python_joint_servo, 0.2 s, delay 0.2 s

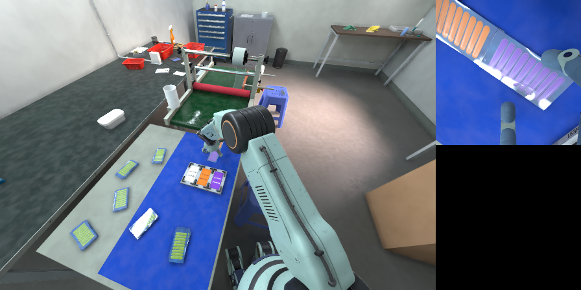R joints -18 51 79 -35 30 -109, 612 148 13, 31 -15 -94, -85 39 -34, 119, tips 0 -112 126, 39 23 147, -39 22 147. Torso joints 241. Base. Head -7 50. Camera 51 200 734, 64 -8 -77, -13 -99 0
arm.servo_j([-0.313, 0.895, 1.384, -0.603, 0.525, -1.905])
arm.gripper.move(0.119)
arm.move_thumb(0.000, -0.112, 0.126)
arm.move_index(0.039, 0.023, 0.147)
arm.move_middle(-0.039, 0.022, 0.147)
torso.move(0.241)
base.move(0.000, 0.000, 0.000)
head.move(-0.130, 0.873)

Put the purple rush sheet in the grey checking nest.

arm.servo_j([-0.308, 0.918, 1.364, -0.604, 0.520, -1.908])
arm.move_index(0.038, 0.023, 0.146)
arm.move_middle(-0.039, 0.022, 0.146)
